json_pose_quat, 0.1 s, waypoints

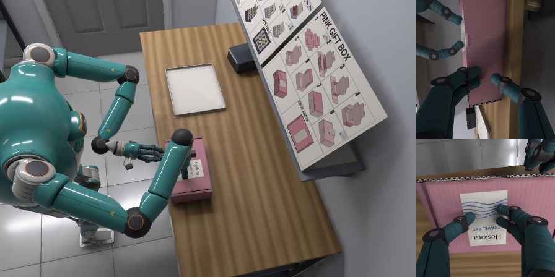R 515 -164 910, 2 1 -100, 3 100 1, 34, tips 0 -26 145, 12 25 147, -12 25 146. L 435 -76 869, 92 -22 -31, -30 7 -95, 16, tips 0 17 146, 12 -16 146, -12 -16 147. Base. Camera 412 -733 2120, 16 49 -86, 98 -21 7
{"right": {"position": [0.515, -0.164, 0.910], "rotation": [0.008, 0.017, 1.000, 0.006], "gripper": 0.034, "thumb": [0.000, -0.026, 0.145], "index": [0.012, 0.025, 0.147], "middle": [-0.012, 0.025, 0.146]}, "left": {"position": [0.435, -0.076, 0.869], "rotation": [0.363, -0.501, 0.636, -0.460], "gripper": 0.016, "thumb": [0.000, 0.017, 0.146], "index": [0.012, -0.016, 0.146], "middle": [-0.012, -0.016, 0.147]}, "base": [0.000, 0.000, 0.000]}

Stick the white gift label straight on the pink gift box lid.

{"right": {"position": [0.494, -0.165, 0.906], "rotation": [0.001, 0.018, 1.000, 0.008], "thumb": [0.000, -0.027, 0.146], "index": [0.012, 0.026, 0.147], "middle": [-0.012, 0.026, 0.147]}, "left": {"position": [0.435, -0.076, 0.870], "gripper": 0.017, "middle": [-0.012, -0.017, 0.147]}}
